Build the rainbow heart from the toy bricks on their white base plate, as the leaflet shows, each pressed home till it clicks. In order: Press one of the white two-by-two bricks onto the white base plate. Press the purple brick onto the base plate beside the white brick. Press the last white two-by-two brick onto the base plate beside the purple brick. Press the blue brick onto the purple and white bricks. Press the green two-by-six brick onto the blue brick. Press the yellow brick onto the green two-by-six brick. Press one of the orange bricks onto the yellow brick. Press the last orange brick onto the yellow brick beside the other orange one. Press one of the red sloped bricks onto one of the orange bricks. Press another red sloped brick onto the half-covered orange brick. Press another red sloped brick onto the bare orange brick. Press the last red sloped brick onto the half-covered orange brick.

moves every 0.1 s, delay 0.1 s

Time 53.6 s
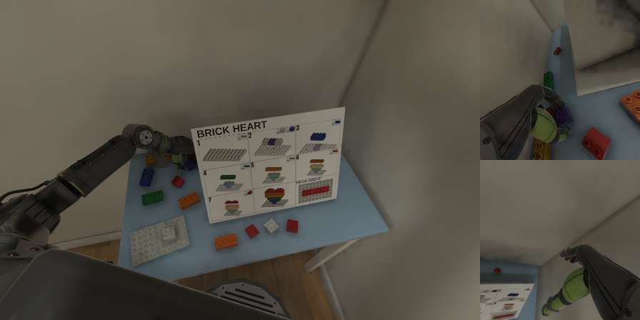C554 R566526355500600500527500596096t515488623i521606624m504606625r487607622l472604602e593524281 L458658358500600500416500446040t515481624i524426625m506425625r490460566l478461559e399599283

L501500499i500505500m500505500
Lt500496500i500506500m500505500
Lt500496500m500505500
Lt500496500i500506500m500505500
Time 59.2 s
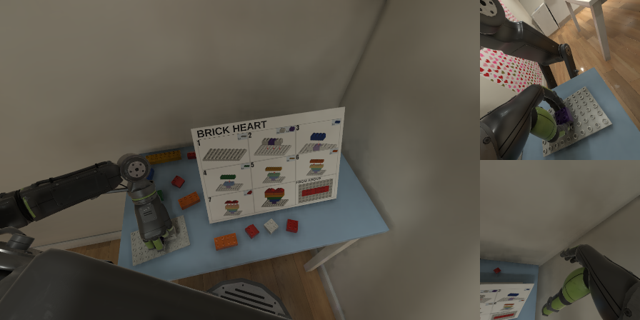C554 R566526356500600500527500596096t515488623i521606624m504606625r487607622l472604602e593524282 L444656293498600498463501593027t515475624i524433625m506433625r490457556l478458551e385587273

L501507499t504469489i498516495m499514495
L500508499i498516495
L500508499t504468489i497517495r500500499
L500508499l500499499
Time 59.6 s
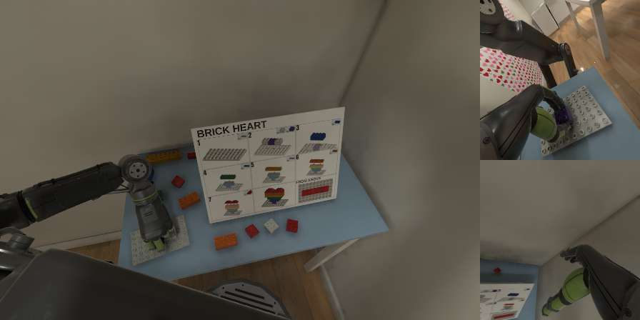C553 R566526356500600500527500596096t515488623i521606624m504606625r487607622l472604602e593524282 L444657294498600498463501593025t515474624i524434625m506433625r490457557l478459552e385588274

Lt503469489m500514495
L500504499
L500501499
L500500499
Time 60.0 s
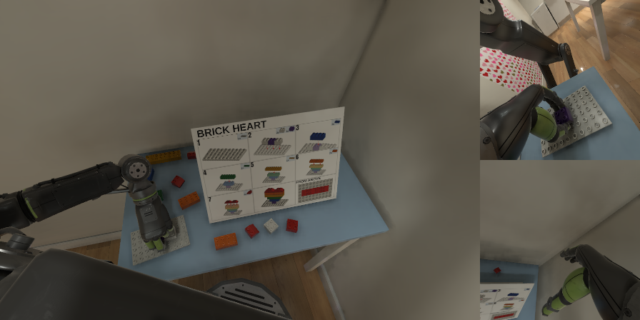C553 R567526356500600500527500596096t515488623i521606624m504606625r487607622l472604602e593524282 L444657293498600498463501593026t515474624i524434626m506433625r490457556l478458551e385588273

hold
hold
hold
hold
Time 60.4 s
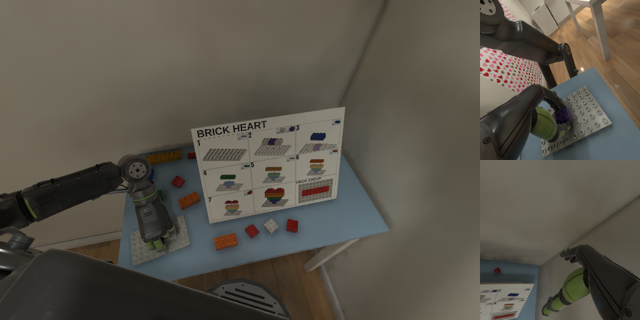C554 R566526356500600500527500596096t515488623i521606624m504606625r487607622l472604602e593524282 L444657293498600498463501593026t515474624i524434626m506433625r490457556l478458551e385588273

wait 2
L500500499t501484496i499509498m499508498
L501499499t500501500i500501500m500501500
Lt500502500i500498500m500498500
Lt500504500i500496500m500496500
L500499499t500509500i500489500m500489500r500501502l500501501
L500496499t500511500i500487500m500488500r500503503l501503503
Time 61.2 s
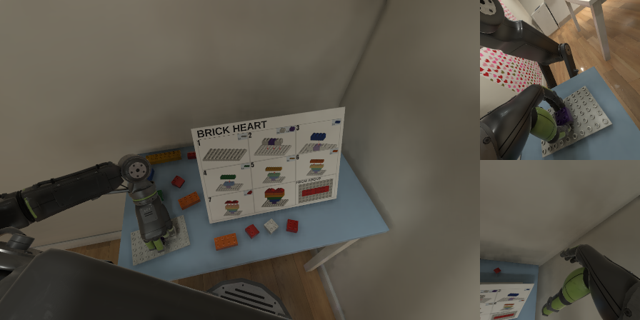C554 R567526356500600500527500596096t515488623i521606624m504606625r487607622l472604602e593524282 L444657293498600498463501593036t515479624i524429626m506428625r490457556l478458551e386588273

L501484499500499500500t500507500i500491499m500492500r500502506l500501504
L503470499501497500500i500497499r500501504l500501503
L511458500501488500500l501501506
L523453502500478500500t500499500r500500502
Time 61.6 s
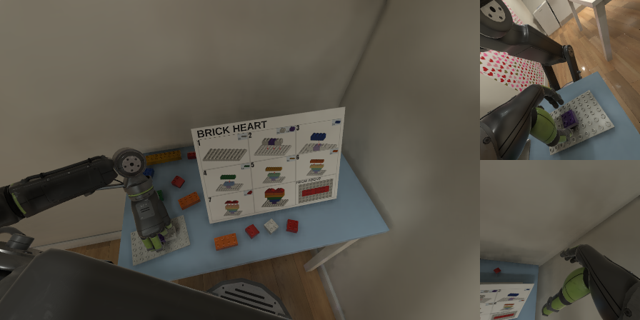C554 R567526356500600500527500596096t515488623i521606624m504606625r487607622l472604602e593524281 L446645293498600499455500589051t515487624i524420625m506420625r490459561l478460556e383582273

L538466504500472500500
L549483505500469499500r500500502
L553495505500468499500r500500502
L552501505501467499500r500500502
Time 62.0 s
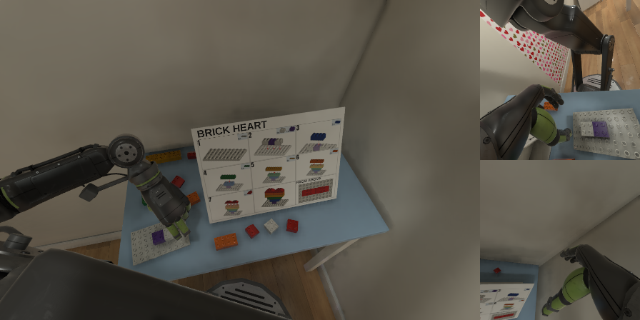C554 R567526356500600500527500596096t515488623i521606624m504606625r487607622l472604602e593524282 L465636296499600498421500561050t515486624i524420625m506420625r490459564l479461559e386586275

L550503505501467499500r500500502
L548504504501468500500
L548504505501468500500
L549504505501467500500
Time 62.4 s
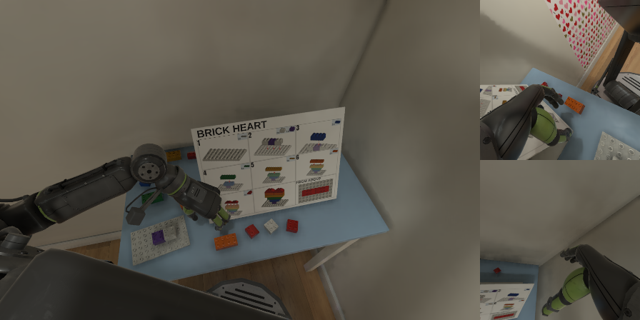C554 R566526356500600500527500596096t515488623i521606624m504606625r487607622l472604602e593524282 L486638298499600498401499517050t515486624i524420625m506420625r490460566l479461559e395599276

L550504505502467500500
L552503505502467499500
L554504505501468499500e564543491
L556507505501469500500
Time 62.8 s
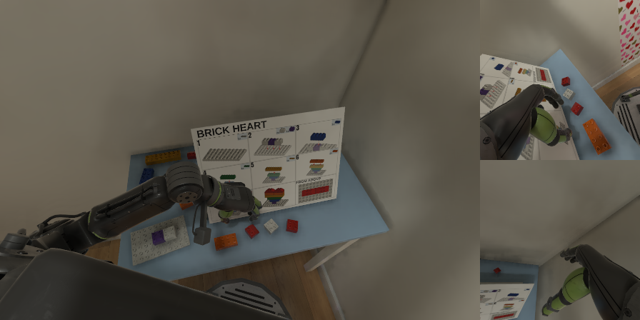C554 R566526356500600500527500596096t515488623i521606624m504606625r487607622l472604602e593524282 L508640301500600499405500468050t515486624i524420625m506420625r490460566l479461559e417617274

L550512504501474501500
L540517503501480501500
L524520502501488500500
L511519500502495500500
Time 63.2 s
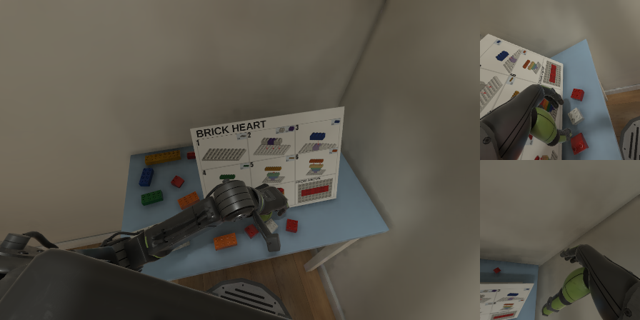C554 R566526356500600500527500596096t515488623i521606624m504606625r487607622l472604602e592524282 L525646303500600499419499441050t515486624i524420625m506420625r490460566l479461559e437626269

L503513499501498500500
hold
hold
hold
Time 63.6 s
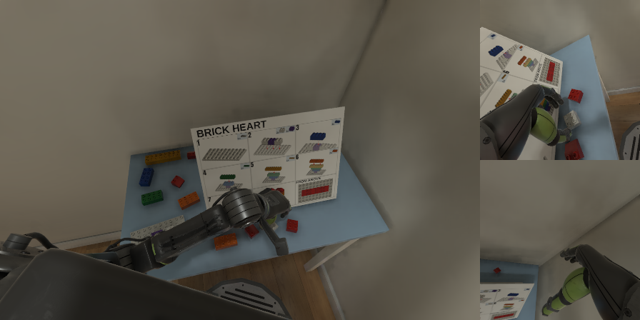C554 R566526356500600500527500596096t515488623i521606624m504606625r487607622l472604602e593524282 L526650302500600500420500439050t515486624i524420625m506420625r490460566l479461559e438626267

hold
L500499499
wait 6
L499499500
hold
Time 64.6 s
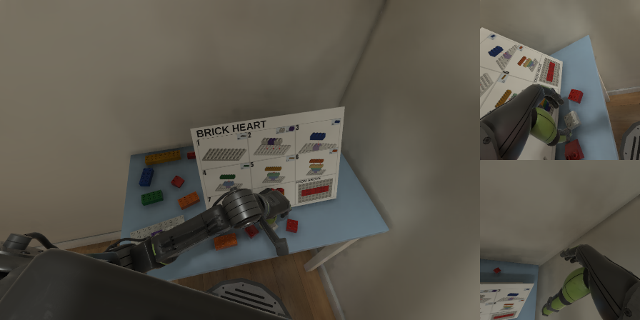C554 R566526356500600500527500596096t515488623i521606624m504606625r487607622l472604602e592524282 L526650303500600500420500440050t515486624i524420625m506420625r490460566l479461559e438626267

hold
hold
L498509497t500497500i500501500m500502500
L498517495501500500500t501487499i499506500m500506499r500500499l500499499
L498518495t500495499i500502500m500502499r500500501l500499500
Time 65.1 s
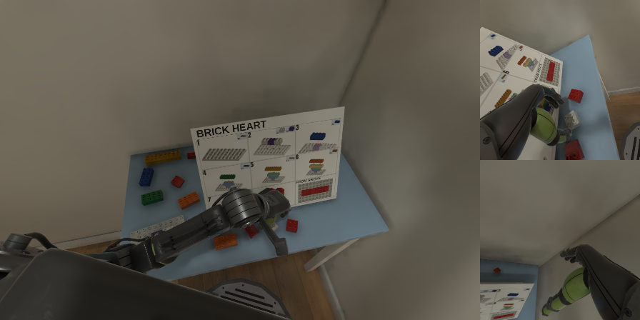C554 R566526356500600500527500596096t515488623i521606624m504606625r487607622l472604602e592524282 L526653302500600500420500440048t515484624i524421625m506421625r490460566l479461559e436627265

L498514497t501485497i499508499m500508498r500500498l500500498
L499508499t500504500i501501500m500500501r500500501l500500501
Lm500500501
L500499499l500500501
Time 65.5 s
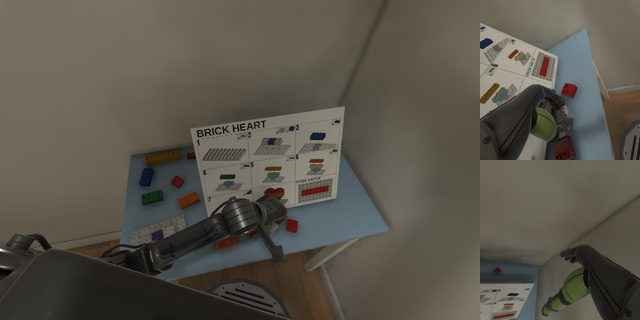C554 R566526356500600500527500596096t515488623i521606624m504606625r487607622l472604602e592524282 L525658301500600500420500439034t516476623i523427625m506426625r490460565l479461559e435627264

hold
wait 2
L500500499t500495500i500504500m500505500
hold
L499500499i500505500m500505500
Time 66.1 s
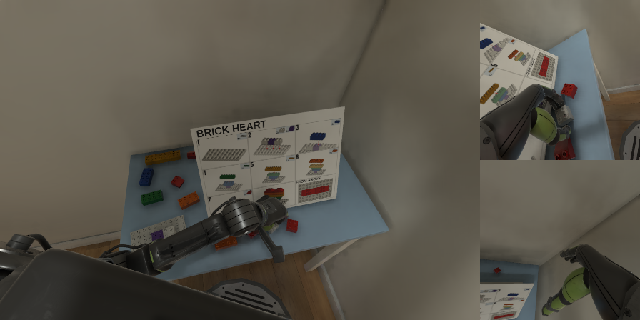C554 R566526356500600500527500596096t515488623i521606624m504606625r487607622l472604602e592524282 L526658301500600500420500439037t515479624i524427625m506427625r490460566l479461559e435627264

Lt500497500i500504500m500505500
Lt500497500i500504500m500505500
Li500504500m500505500
Lt500501500i499500500m500501500
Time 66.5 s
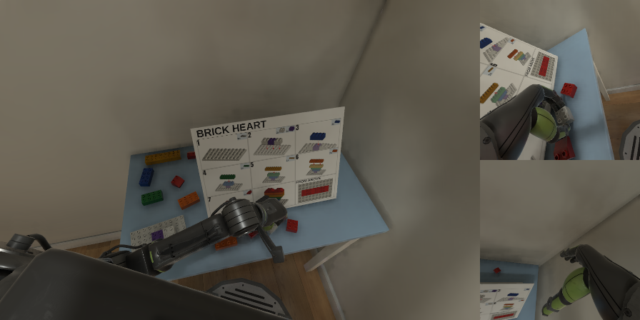C554 R566526356500600500527500596096t515488623i521606624m504606625r487607622l472604602e592524282 L525658301500600500420500440029t515476624i524432625m506433626r490460566l479461559e435627264

L500497500t500495499i499501500m500502499r500500499
L500485499500501500500t500490498i499503499m500504498r500500497l500500497
L497470498500503500500t501487497i499506498m500505497l501500497
L482461497500512500500r500500497
